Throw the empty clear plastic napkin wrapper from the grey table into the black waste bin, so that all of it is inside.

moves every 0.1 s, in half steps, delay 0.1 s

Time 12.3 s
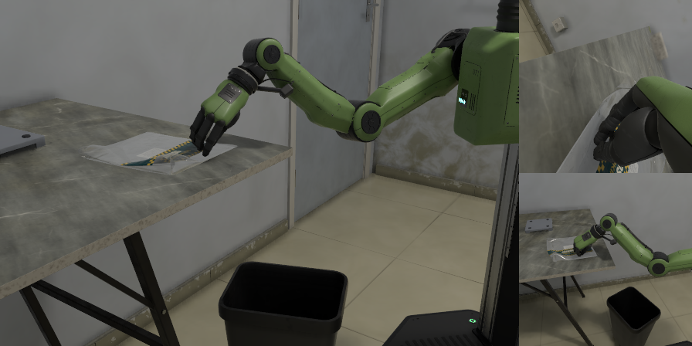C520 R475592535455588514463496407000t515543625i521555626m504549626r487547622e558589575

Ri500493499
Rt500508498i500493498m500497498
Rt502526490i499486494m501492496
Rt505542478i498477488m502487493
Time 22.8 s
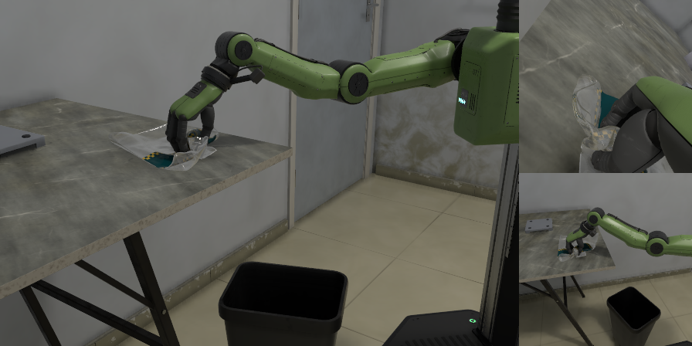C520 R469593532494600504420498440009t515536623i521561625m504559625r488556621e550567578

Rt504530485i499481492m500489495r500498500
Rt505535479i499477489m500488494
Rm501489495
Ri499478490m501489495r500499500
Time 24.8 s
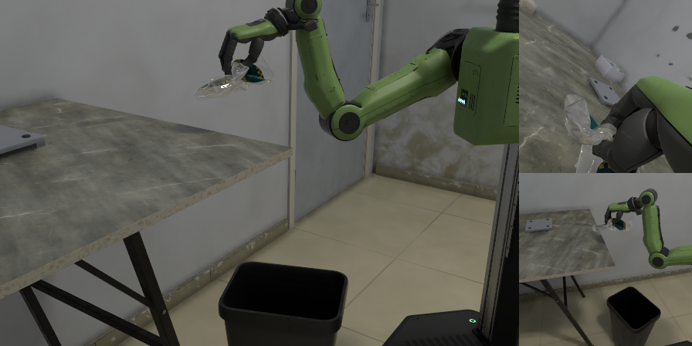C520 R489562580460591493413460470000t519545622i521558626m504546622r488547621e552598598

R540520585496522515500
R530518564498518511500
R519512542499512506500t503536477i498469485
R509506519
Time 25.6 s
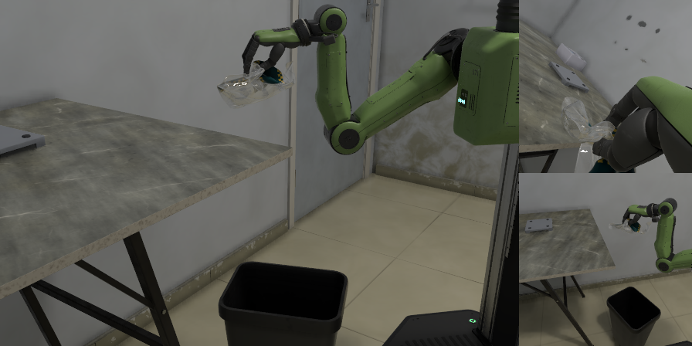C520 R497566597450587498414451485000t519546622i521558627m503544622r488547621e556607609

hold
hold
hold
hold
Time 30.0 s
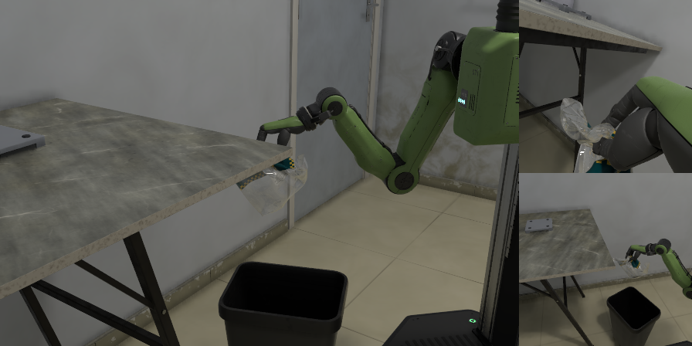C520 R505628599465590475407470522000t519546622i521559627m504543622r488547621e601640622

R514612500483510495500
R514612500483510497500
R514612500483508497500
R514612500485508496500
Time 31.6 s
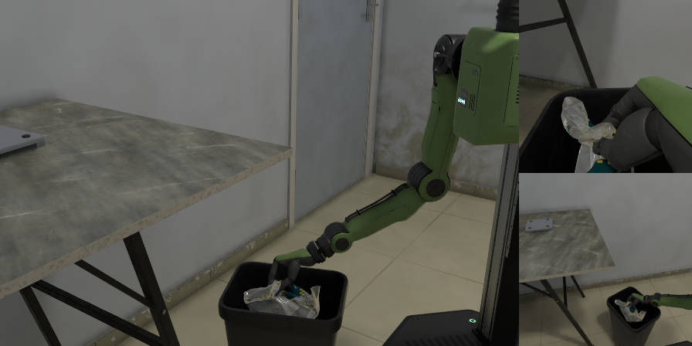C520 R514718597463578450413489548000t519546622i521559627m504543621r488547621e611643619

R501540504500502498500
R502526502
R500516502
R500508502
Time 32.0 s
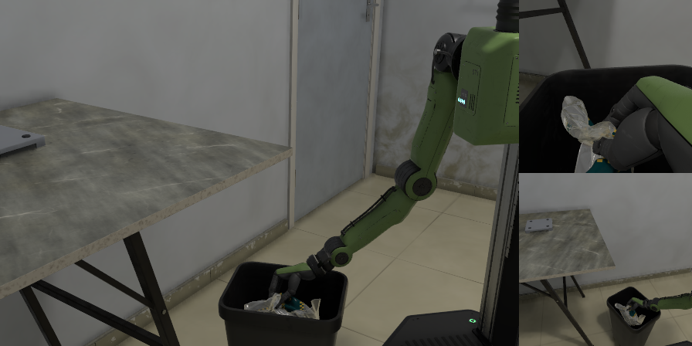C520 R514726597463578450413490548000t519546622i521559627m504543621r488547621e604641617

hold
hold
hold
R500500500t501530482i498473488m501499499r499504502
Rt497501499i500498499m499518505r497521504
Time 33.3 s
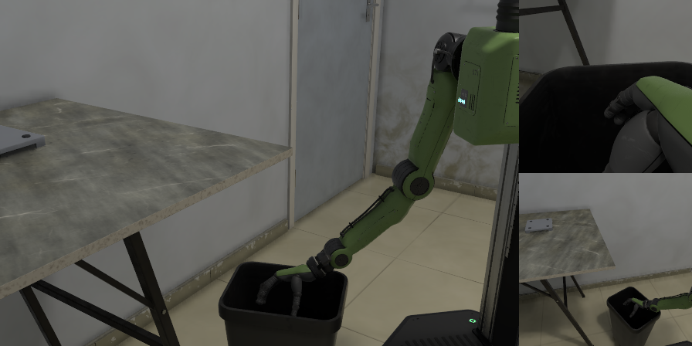C520 R514727598463579450413490548090t515495624i521600626m504599626r488599622e604641617

hold
hold
hold
hold
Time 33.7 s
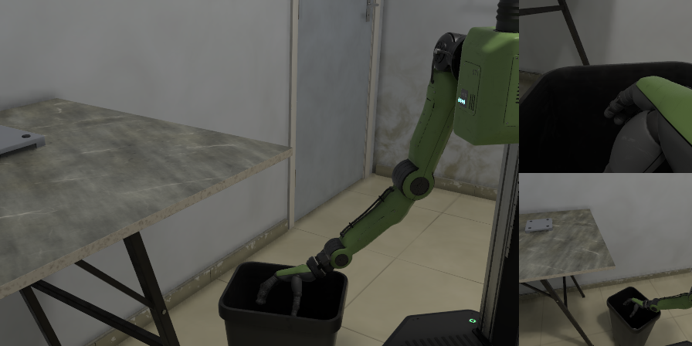C520 R514727598463579450413490548090t515494624i521600626m504599626r488599622e604641617

R500496500
R500492500500500500500
R500484500
R502474500
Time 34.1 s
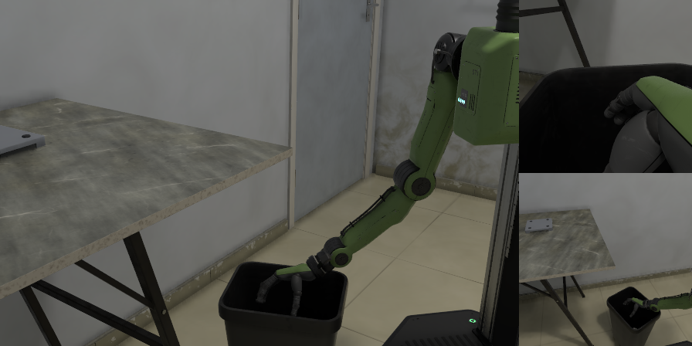C520 R514725598463579450413490548090t515494624i521600626m504599626r488599622e606642618

R502458500
R506444501502500498500
R510428500
R516416501
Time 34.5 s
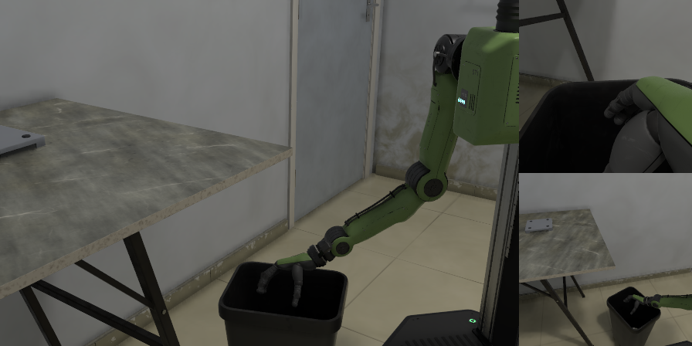C520 R515714598464579451413490548090t515494624i521600626m504599626r488599622e617644620

R525406502502500498500
R531402503
R537404502
R543406503500500500500
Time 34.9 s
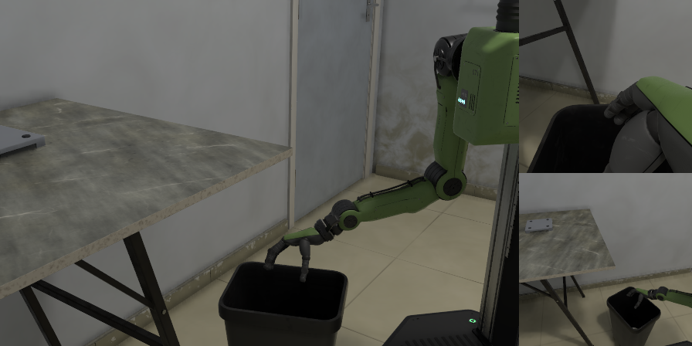C520 R521695599466580451412491548090t515494624i521600626m504599626r488599622e630644624

R541418504502500498500
R533440503
R518466501
hold
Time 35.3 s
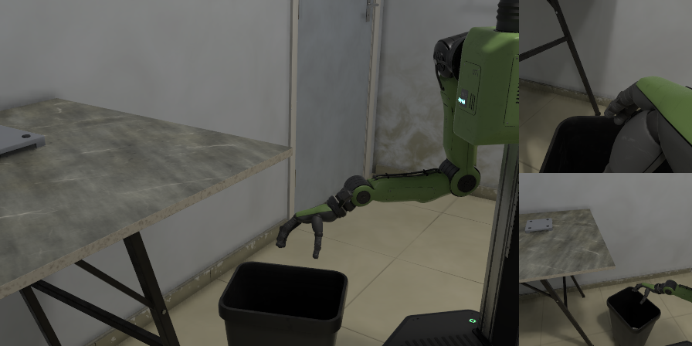C520 R528681600467581452412492547090t515494624i521600626m504599626r488599622e638642627

hold
hold
R500500498
hold
R500500498
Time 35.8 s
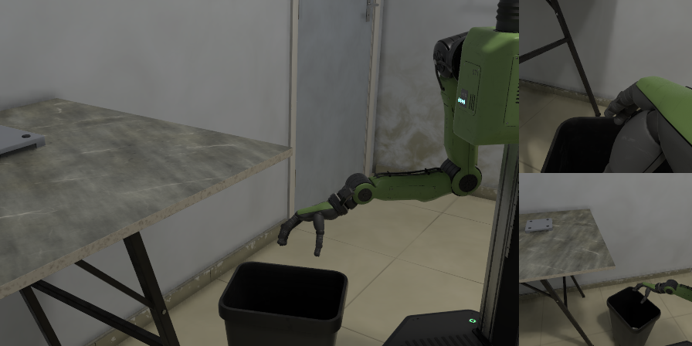C520 R528682600467581452412492547090t515494624i521600626m504599626r488599622e639642627

R500500498500500500500
hold
hold
hold
hold
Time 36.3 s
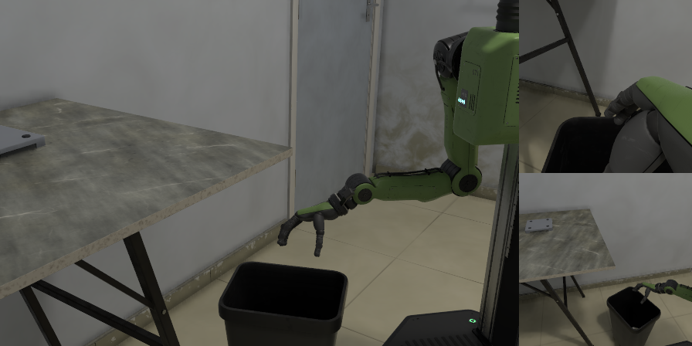C520 R528682600467581452412492547090t515494624i521600626m504599626r488599622e639642627

hold
hold
hold
hold
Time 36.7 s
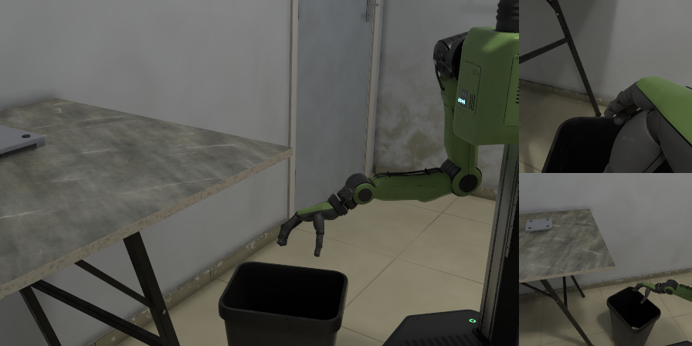C520 R528682600467581452412492547090t515494624i521600626m504599626r488599622e638643627

hold
hold
hold
hold
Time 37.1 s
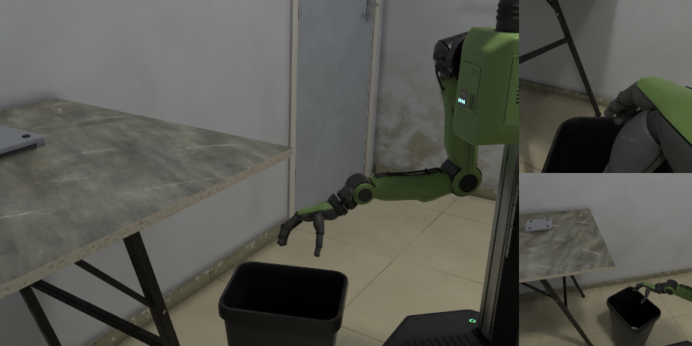C520 R528682600467581452412492547090t515494624i521600626m504599626r488599622e638643627

done
